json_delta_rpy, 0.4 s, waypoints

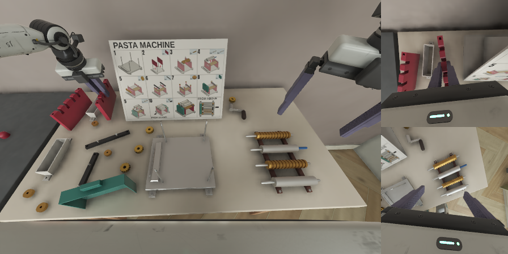R 361 -300 238, 0 0 -100, -50 -87 0, 128. L 625 384 99, 25 4 -97, 17 -99 0, 15. Base. Head 0 53. Camera 145 0 494, 60 0 -80, 0 -100 0

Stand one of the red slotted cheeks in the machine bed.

{"right": {"position": {"x": -0.7, "y": -0.3, "z": 0.1}}, "left": {"position": {"x": -82.8, "y": -51.5, "z": 94.7}, "rotation": {"roll": 0.2, "pitch": -0.4, "yaw": -1.9}, "grip": 0.00}, "head": {"pan": -0.1, "tilt": 0.0}}
